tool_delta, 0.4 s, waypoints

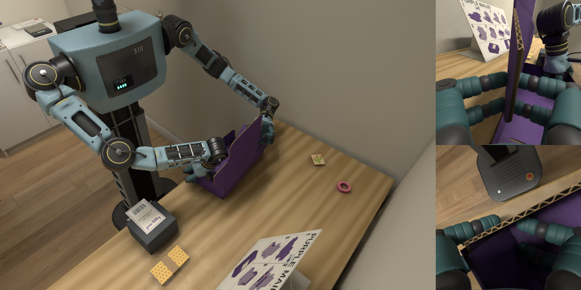R -87 850 674, -36 91 19, 87 26 41, 16, tips 19 -16 113, 19 16 108, -19 18 109, -19 -18 109. L 151 736 762, -33 4 -94, -94 -12 32, 0, tips 19 7 108, 19 -6 108, -19 -9 108, -19 4 107. Base. Camera 865, 0 70 71, 100 0 0

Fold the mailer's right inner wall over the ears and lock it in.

R499501502501500499485t500511496i500498502m500500501r500500500 L496501501500500499500t500490491i500511494m500515489r500488487 B501500500
